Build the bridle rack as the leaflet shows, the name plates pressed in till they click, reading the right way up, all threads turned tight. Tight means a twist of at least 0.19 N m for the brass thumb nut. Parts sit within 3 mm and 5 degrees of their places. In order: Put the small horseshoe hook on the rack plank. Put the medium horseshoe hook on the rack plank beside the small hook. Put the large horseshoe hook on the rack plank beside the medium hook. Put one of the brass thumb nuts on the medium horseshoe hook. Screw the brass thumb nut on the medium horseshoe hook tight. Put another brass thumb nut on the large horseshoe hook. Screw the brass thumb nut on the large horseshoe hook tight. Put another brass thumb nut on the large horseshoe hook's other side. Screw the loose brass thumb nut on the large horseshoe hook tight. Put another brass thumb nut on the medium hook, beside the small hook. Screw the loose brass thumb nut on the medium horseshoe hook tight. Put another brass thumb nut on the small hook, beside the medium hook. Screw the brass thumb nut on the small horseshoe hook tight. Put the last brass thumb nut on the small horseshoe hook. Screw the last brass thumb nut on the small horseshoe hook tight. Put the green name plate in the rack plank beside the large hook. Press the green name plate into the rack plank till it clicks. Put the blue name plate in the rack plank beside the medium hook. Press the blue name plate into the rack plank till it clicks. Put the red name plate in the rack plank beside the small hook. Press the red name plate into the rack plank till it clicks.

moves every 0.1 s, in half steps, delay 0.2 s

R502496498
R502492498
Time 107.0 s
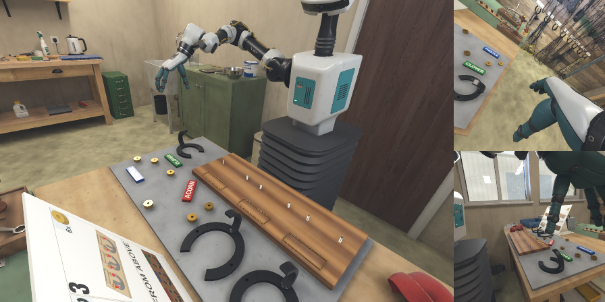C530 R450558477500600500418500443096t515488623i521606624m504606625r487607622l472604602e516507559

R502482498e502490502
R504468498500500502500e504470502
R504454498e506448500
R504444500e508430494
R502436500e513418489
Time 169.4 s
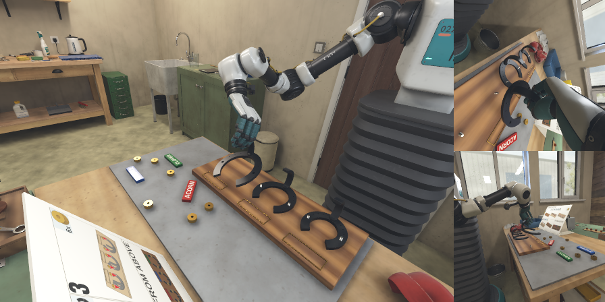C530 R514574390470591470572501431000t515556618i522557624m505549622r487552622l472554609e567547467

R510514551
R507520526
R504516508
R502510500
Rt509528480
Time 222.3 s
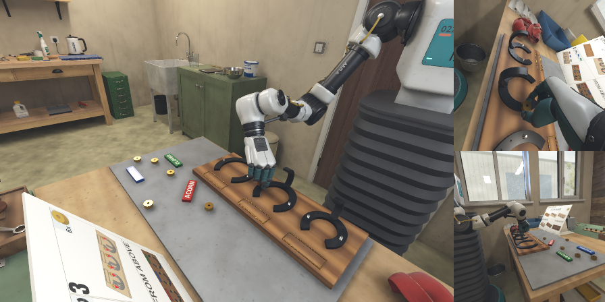C530 R532599378500600500528500404009t515529625i515563626m507545570r490541561l479541555e585565448

Rt496497500i504503500
Rt489501500i510500500
Rt485505500i514495500
Rt487508500i513493500
Rt494508499i505492499
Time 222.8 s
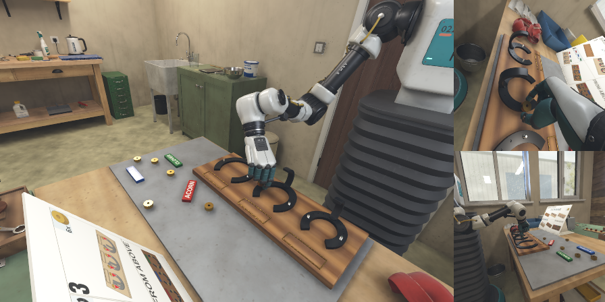C530 R532599378500600500528500404015t512525625i520567626m507545570r490541561l479541555e585565448

Rt503510499i498491498
Rt508510499i494489498
Rt509506500i494492498
hold
Rt509505499i495493497
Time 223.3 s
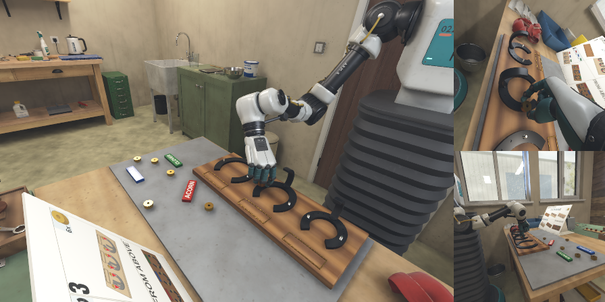C530 R532599378500600500527500404000t503536624i529557626m507545570r490541561l479541555e585565448

Ri495494497
Rt510506498i494494497
Rt511506498i493493497
Rt511507497i493492497
Rt511509497i495491497
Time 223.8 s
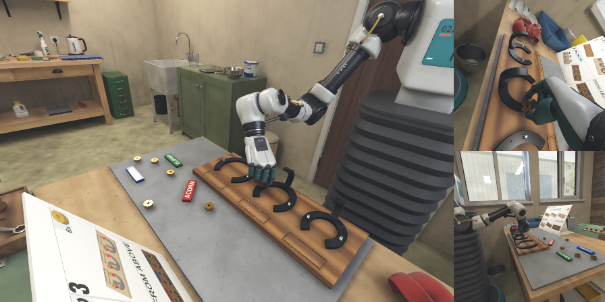C530 R532599378500600500528500404005t506533625i525560626m507545570r490541561l479541555e585565448

Rt509510497i497490497
Rt505501500i498500500
Rt503498500i498503500
Rt502496500i499505500
Rt498497499i501503499
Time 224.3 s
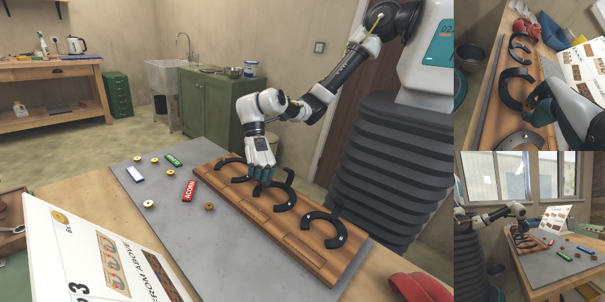C530 R532599378500600500528500404010t515528625i516563626m507545570r490541561l479541555e585565448

Rt492499500i507501500
Rt486504500i513497500
R502498500t485507500i514494500
Rt491508500i509492500
Rt500509500i501491499
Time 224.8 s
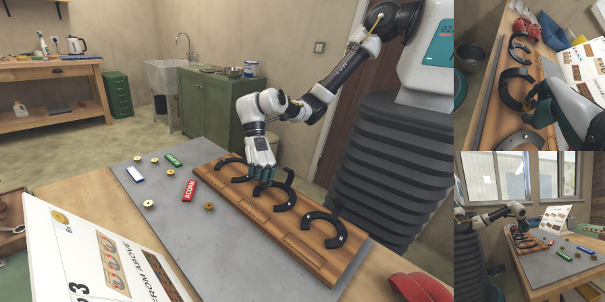C530 R532599378500600500527500404015t509526625i522566626m507545570r490541561l479541555e585565448

Rt507510499i495490498
Rt509510499i494490497
Rt508506499i494492497
Rt508505499i495493497
Rt509505499i494493497
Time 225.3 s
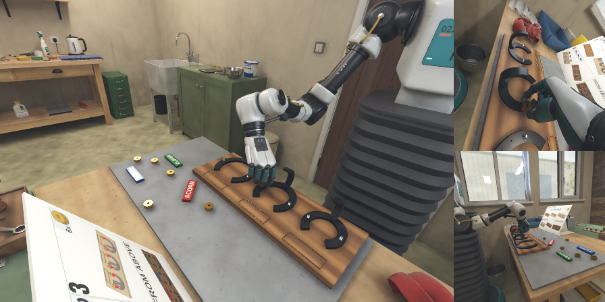C530 R532599378500600500527500404001t503535625i529558626m507545570r490541561l479541555e585565448

Rt510506498i494493497
Rt511506498i494493497
Rt512507498i494492497
Ri494491497
Rt510510497i495490497
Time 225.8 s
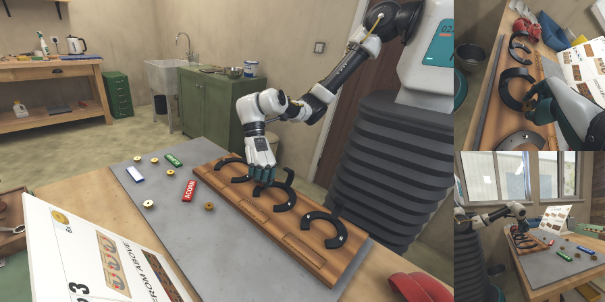C530 R532599378500600500528500404006t507531624i523561626m507545570r490541561l479541555e585565448

Rt508511497
Rt504499499i498501499
Rt502496500i499504500
Ri500504500
Rt495498500i505502500
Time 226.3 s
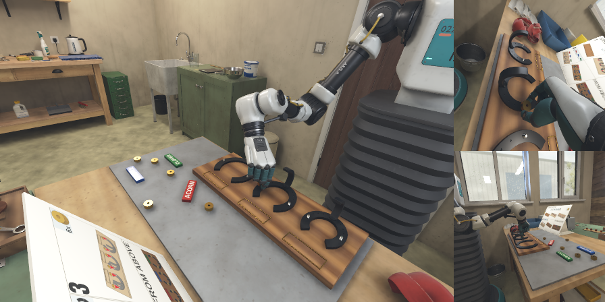C530 R532600378500600500528500404010t515529625i515563626m507545570r490541561l479541555e585565448

Rt488501500i511499500
Rt484505500i514494500
Rt488508500i511493500
Rt496509499i504492499
Rt504510499i497491498
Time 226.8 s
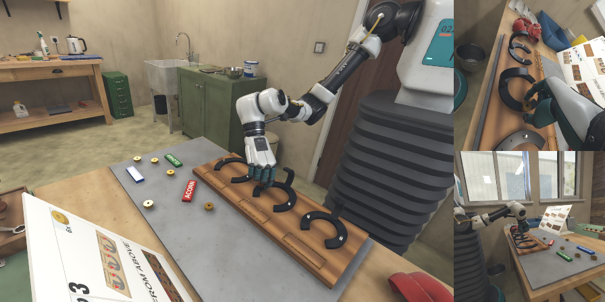C530 R532599378500600500527500404013t505527625i525565626m507545570r490541561l479541555e585565448

Rt508510498i494489497
Rt509506500i494491498
Rt509505500i495492498
Ri495492497
Rt509505499i494492497
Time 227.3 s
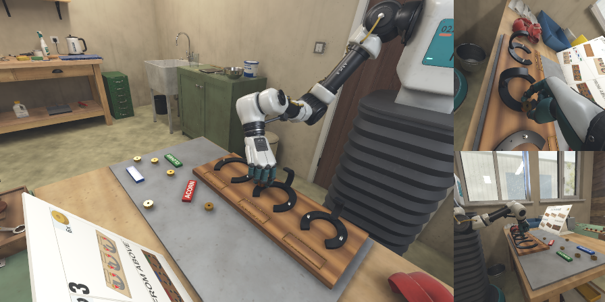C530 R532599378500600500528500404001t502536624i528558626m507545570r490541561l479541555e585565448

Rt510506498i493492496
Rt511506497i493492496
Rt510508497i494491496
Rt509509497i495490497
Rt508510497
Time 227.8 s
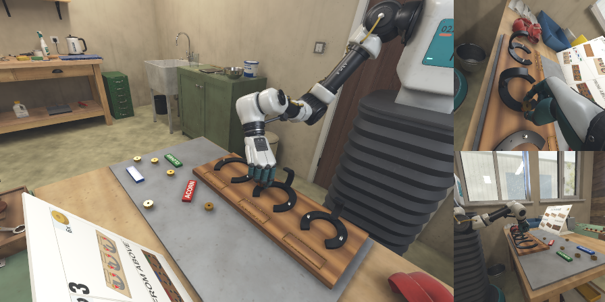C530 R532599378500600500528500404007t509531625i521562626m507545570r490541561l479541555e585565448

Rt504499500i498500500
Rt502497500i499503500
Rt501496500i499504500
Rt497497500i503503500
Rt491499500i509500500
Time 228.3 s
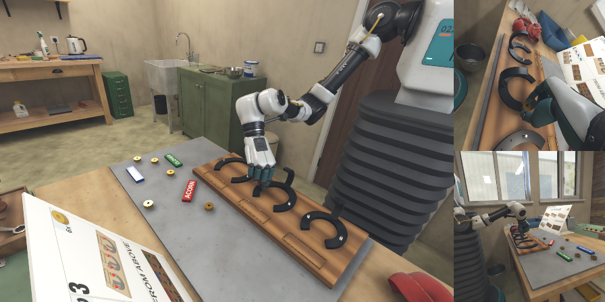C530 R532599378500600500528500404011t516528625i515564626m507545570r490541561l479541555e585565448

Rt486504500i514496500
Rt486507500i513493500
Rt492508499i507492499
Rt501509499i500491498
Rt507511499i494490498
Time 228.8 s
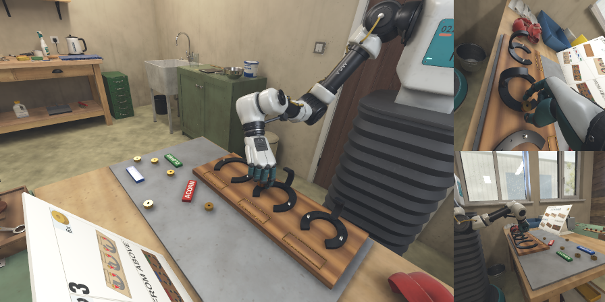C530 R532599378500600500527500404010t503528625i528563626m507545570r490541561l479541555e585565448

Rt508510499i493490497
Rt508505500i495493498
Rt509505499i496493497
Rt510505499i495494497
Rt510505498i494493497
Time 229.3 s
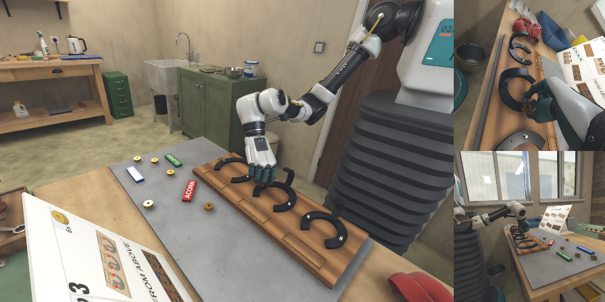C530 R533599378500600500528500404001t503536624i528558626m507545570r490541561l479541555e585565448

Rt511506498i493493497
Rt511507498i494492497
Rt510508498i494491497
Rt509510497
Rt508511497i498490497
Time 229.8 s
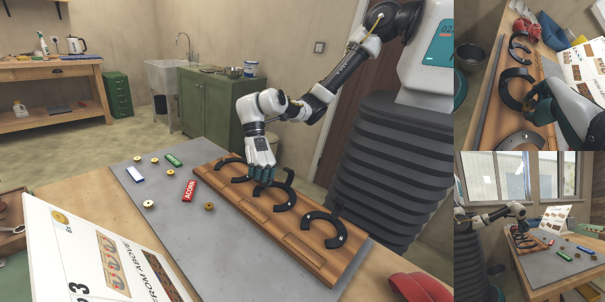C530 R532599378500600500528500404007t509531625i522561626m507545570r490541561l479541555e585565448

Rt503499499i498502499
Rt502496500i498504500
Rt500496500i501504500
Rt494498500i506502500
Rt487502500i512498500
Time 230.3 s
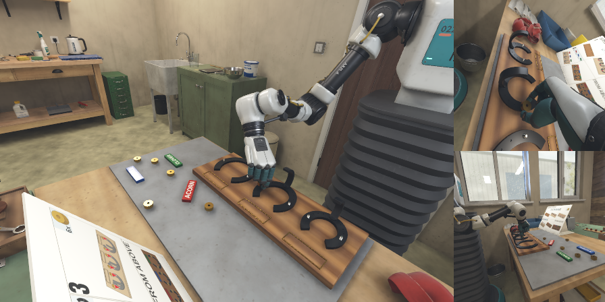C530 R532599378500600500528500404012t516527625i515565626m507545570r490541561l479541555e585565448

Rt485507500i514494500
Rt490508500i510493500
Rt498509499i503492499
Rt505510499i496490498
Rt508510499i494489497
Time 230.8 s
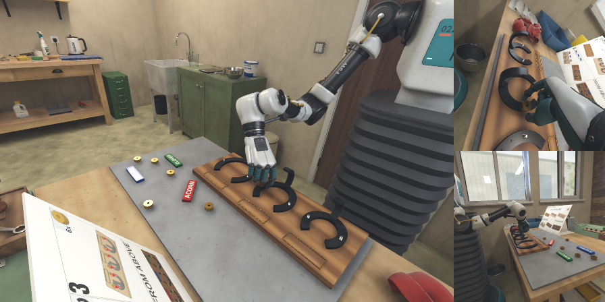C530 R532599378500600500527500404008t501530625i530562626m507545570r490541561l479541555e585565448

Rt508506500i494492498
Rt509506499
R502498500t509506499i494493497
Rt510506498i494493497
Rt511506498i494493497
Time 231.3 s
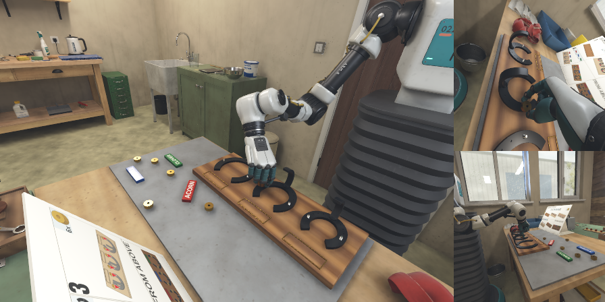C530 R532599378500600500527500404002t504534625i528558626m507545570r490541561l479541555e585565448

Rt512507498i494492497
Ri494491496
Rt511510497i495490496
Ri497490497
Rt505499499i498501500
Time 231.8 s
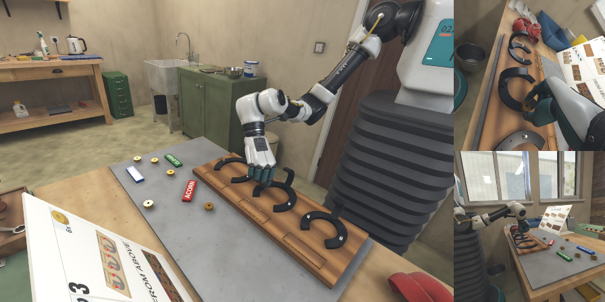C530 R532599378500600500528500404009t511530625i519563626m507545570r490541561l479541555e585565448

Rt503496500i499503500
Rt502496500i499504500
Rt497497500i504502500
Rt490501500i510499500
Rt485505500i514495500
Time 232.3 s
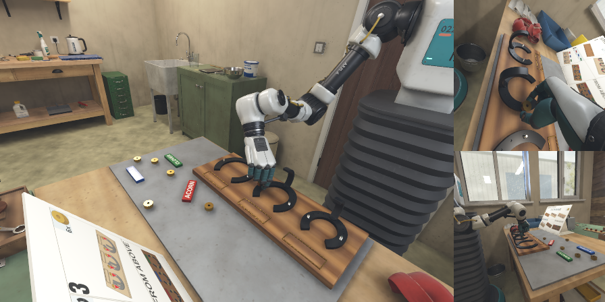C530 R532600378500600500528500404015t517526625i515566626m507545570r490541561l479541555e585565448

Rt486508500i512493500
Rt494508499i506492499
Rt502510499i498491498
Rt508510499i494490497
Rt509506500
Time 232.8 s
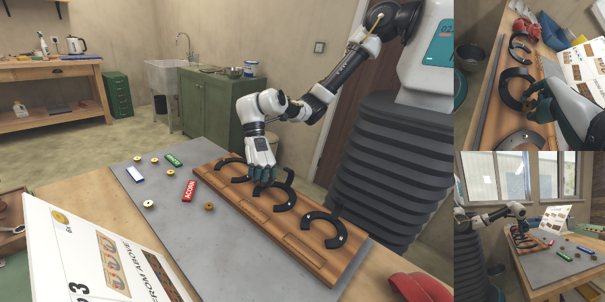C530 R532600378500600500527500404003t500533624i531559626m507545570r490541561l479541555e585565448

Ri495492498
Rt509505499i495493497
Rt509505498i494493497
Rt510506498i493493497
Rt510506498i493492497
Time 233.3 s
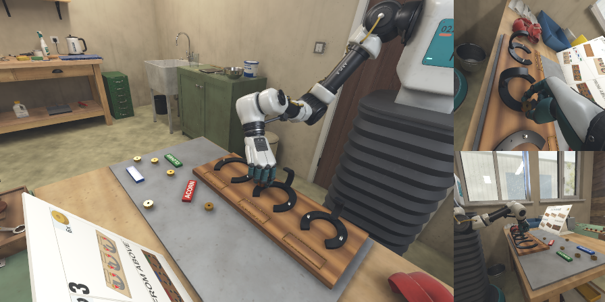C530 R532599378500600500528500404003t505534625i527559626m507545570r490541561l479541555e585565448

Rt510508498i493491497
Rt509509497i494491497
Rt508510497
Rt504500500i498500500
Rt502498500i499503500
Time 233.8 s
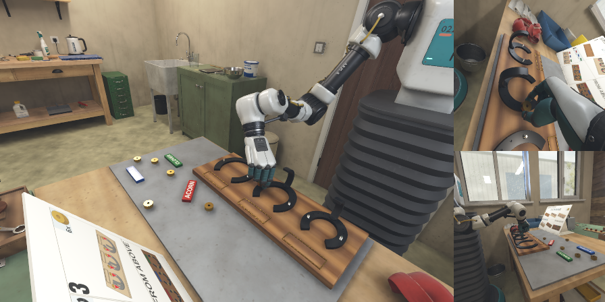C530 R532600378500600500528500404009t513530625i518562626m507545570r490541561l479541555e585565448

Rt501496500i499504500
Rt499497499i502503499
Rt492499500i507501500
Rt487503500i513497500
Rt485507500i514494500
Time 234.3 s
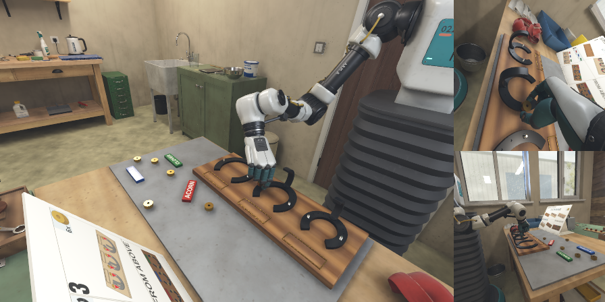C530 R532599378500600500527500404015t516526624i516566626m507545570r490541561l479541555e585565448

Rt491508499i509492499
Rt499509500i501491499
Rt506510499i495490498
Rt508510499i493490498
Rt508505500i494493498
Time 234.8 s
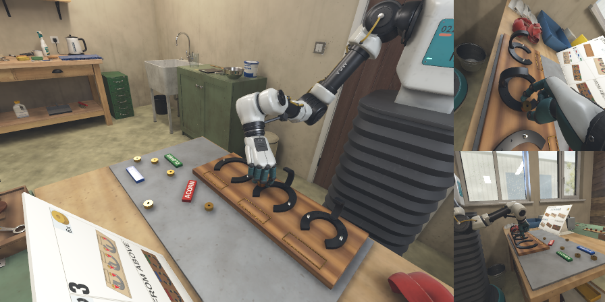C530 R532600378500600500527500404003t501533624i531558625m507545570r490541561l479541555e585565448

Rt508504499
Rt509505499i495493497
Rt510505498i494493497
Rt511506498i494493497
Rt511507498i494492497
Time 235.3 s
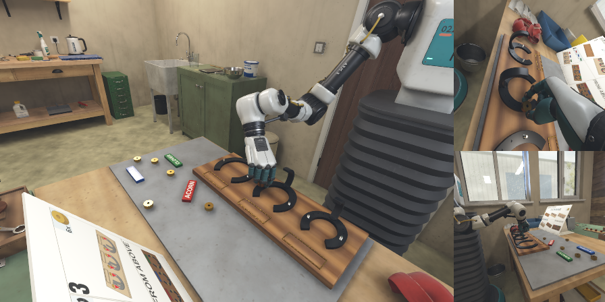C530 R533599378500600500528500404003t504534624i526559626m507545570r490541561l479541555e585565448

Rt511509497i495491496
Rt510510497i496491496
Ri497490497
Rt504499500i498501500
Rt502496500i499504500
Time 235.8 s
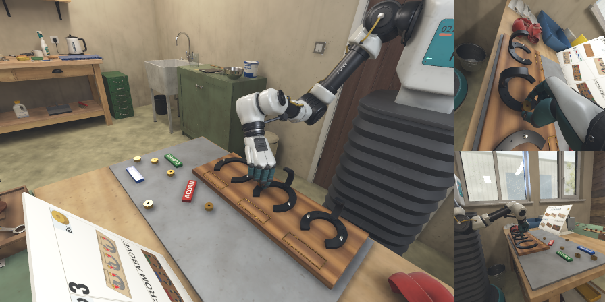C530 R532600378500600500528500404010t514529625i517563626m507545570r490541561l479541555e585565448

Rt500496500
Rt495498500i505502500
Rt488502500i511499500
Rt484506500i514495500
Rt488508499i511493499
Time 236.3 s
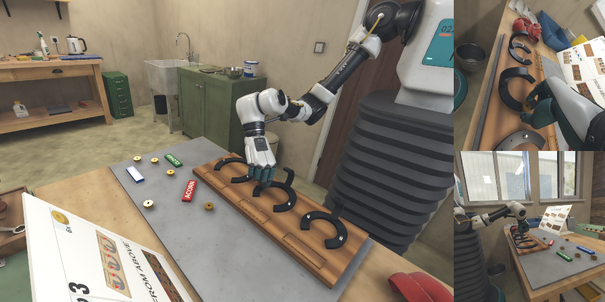C530 R532599378500600500527500404015t514525625i518566626m507545570r490541561l479541555e585565448

Rt496508499i504492499
Rt504510499i497491498
Rt508510499i494489498
Rt509506500i495492498
Ri495492498
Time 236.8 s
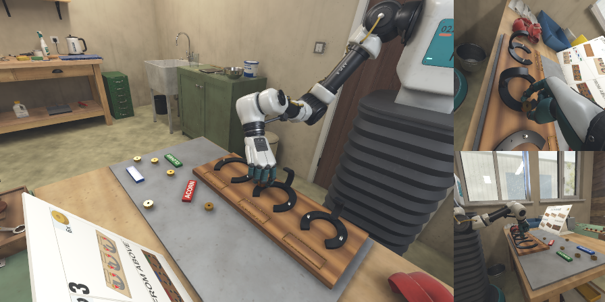C530 R532599378500600500527500404001t502535624i529558625m507545570r490541561l479541555e585565448

R502498500t509505499i494493497
Rt510506498i494493497
Rt511506498i494493497
Rt512507498i494492497
Rt512508498i494492497
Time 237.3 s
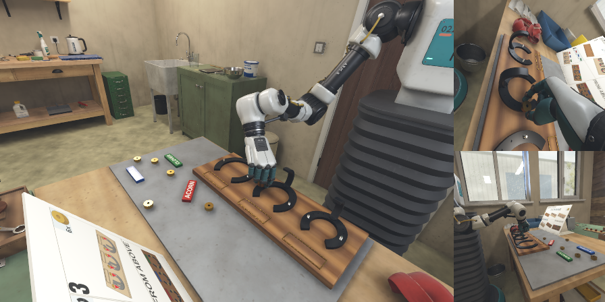C530 R532599378500600500528500404005t505532624i525560626m507545570r490541561l479541555e585565448

Rt511509497i494491496
Rt509510497i496490497
Rt504500500i497500500
Rt503497500i499503500
Rt502495500i499504500
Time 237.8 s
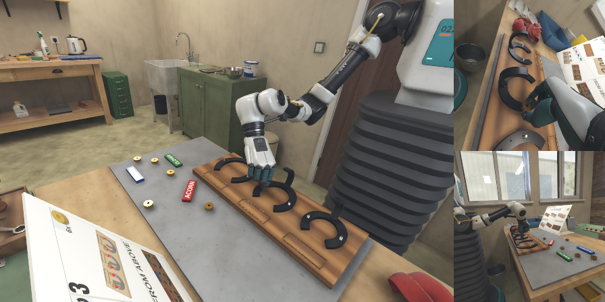C530 R532600378500600500528500404009t515529624i515563626m507545570r490541561l479541555e585565448

Rt499497500i503503500
Rt491500500i509500500
Rt486504500i514496500
Rt485507500i513493500
Rt492508499i507492499
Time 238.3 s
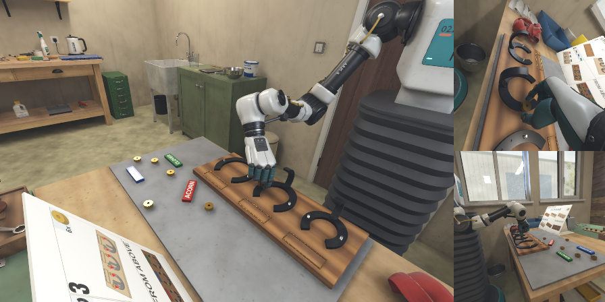C530 R532600378500600500527500404015t511526625i521566626m507545570r490541561l479541555e585565448

Rt501510499i500491498
Rt508511499i495490498
Rt508509499i493489497
Rt508505500i494492498
Rt509505499
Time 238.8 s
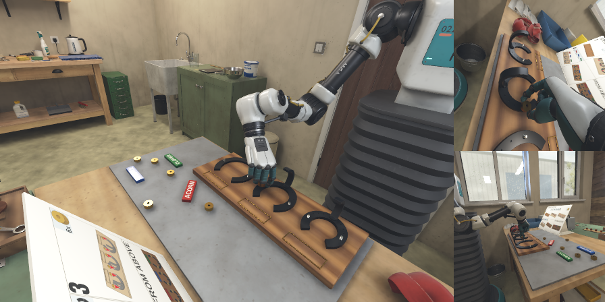C530 R532600378500600500527500404001t503536624i530558626m507545570r490541561l479541555e585565448

Rt510505499i494493497
R502498500t510505498i493493496
Rt511506498i493492496
Rt512506498i494492497
Rt512507498i495491497
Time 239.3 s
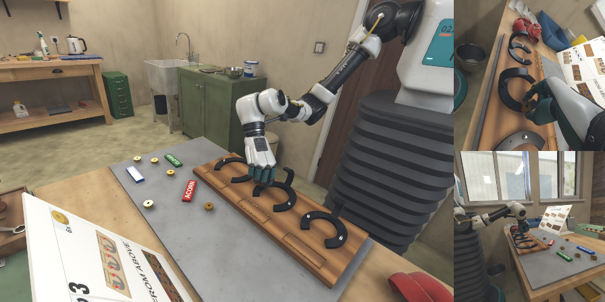C530 R532600378500600500528500404004t506533624i523561626m507545570r490541561l479541555e585565448

Ri496491497
Rt509509497
Rt505497500i498503500
Rt505494500i499506500
Rt503495500i501505500
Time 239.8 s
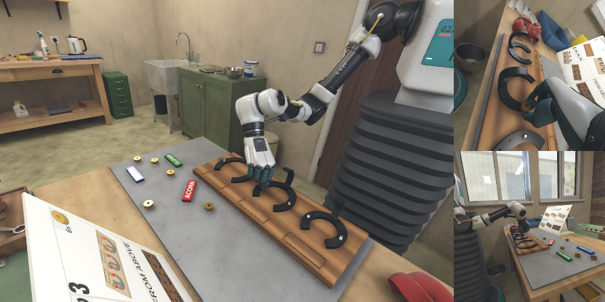C530 R532600378500600500528500404008t512530624i515562626m507545570r490541561l479541555e585565448

Rt495498500i506502500
Rt488503500i512498500
Rt485507500i514494500
Rt490508500i510493500
Rt498509500i503492499
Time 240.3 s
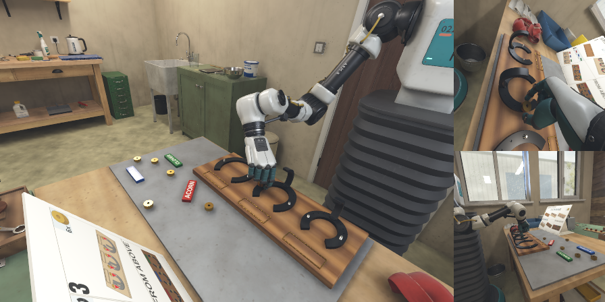C530 R533600378500600500527500404013t507526624i524565626m507545570r490541561l479541555e585565448

Rt505510499i496490498
Rt508510499i494489497
Rt508506500i494492498
Rt509505500
Rt509505499i494493497
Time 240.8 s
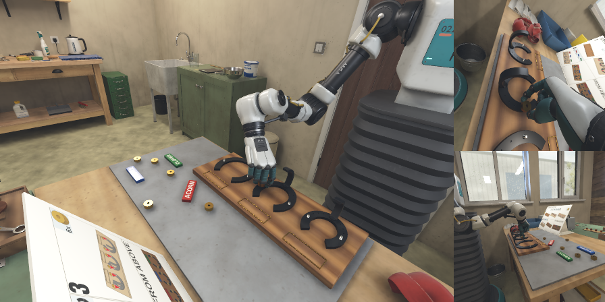C530 R532600378500600500527500404001t503535624i529558626m507545570r490541561l479541555e585565448

Rt510505498i494493497
Rt511506498i493493497
Rt513506498i494493497
Rt513507498i494492497
Rt512508498i495491497
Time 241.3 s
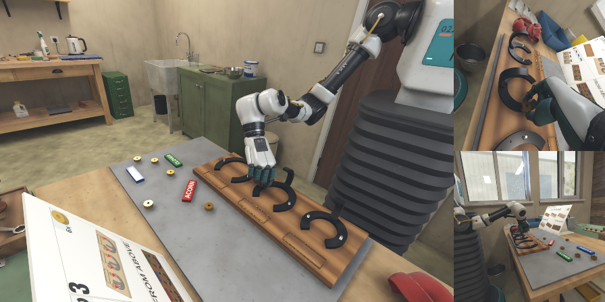C530 R532600377500600500528500404005t505533624i522560626m507545570r490541561l479541555e585565448

Rt511509498
Rt508507498i499492498
Rt508501499i500499499
Rt508495500i500505500
Rt507494501i499505500
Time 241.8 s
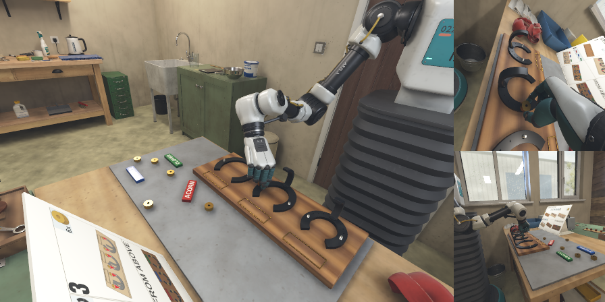C530 R532600377500600500528500404007t509531624i515562626m507545570r490541561l479541555e585565447

hold
Ri500502500
Rt499500500i501501500
Rt499500500i500501500
Rm500500501r500500501
Rt499501500m499500502r500500502l500499503
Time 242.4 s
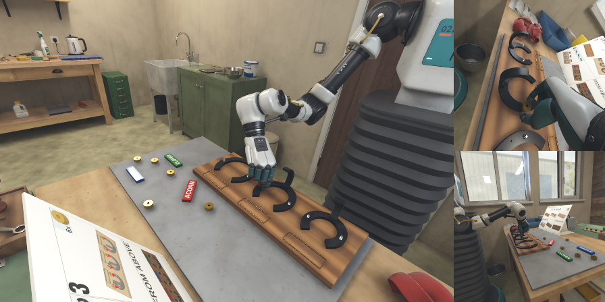C530 R532600378500600500527500404016t516525625i515567626m507545570r490541561l479541555e585565448

Rl500499504
Rm500500502r500500502l500498503
R504498498m500500502r500500502l500500502
Rl500500501
Rm500499501r500499501
Rm500499501r500499501
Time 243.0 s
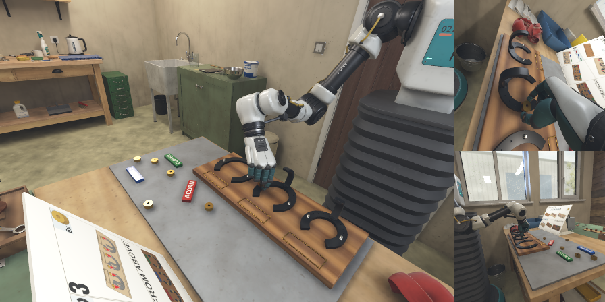C530 R532600378500600500527500404015t515526625i515568626m506544572r490541564l478539559e585565448

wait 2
Rt500506500i501493500
hold
Rt500501500i501493500
Rt500502499i500497499
Rt501513497i501487496m500500499r500500499l501500499
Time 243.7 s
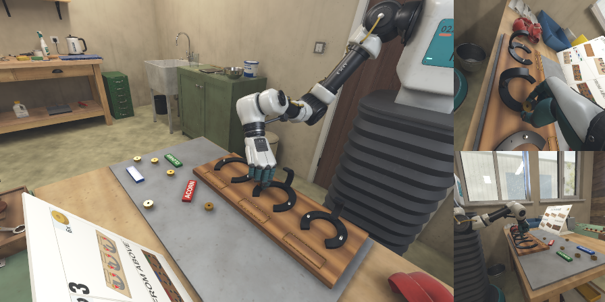C530 R533600378500600500527500404010t515528625i516563626m506543574r490540566l478539560e585565448

Rt502523493i503479492m500500497r500500497l501500497
R502496500500502500500t503529490i505474489
R502496500500516500500m500500497r500500497
R502496500500530500500i505474489m500500497r500500497l501500498
R502496500500540500500m500500497l501500498
R502496500500542500500m500500497r500500497l500500498
R502496500500544500500t507528490m500500497l500500498
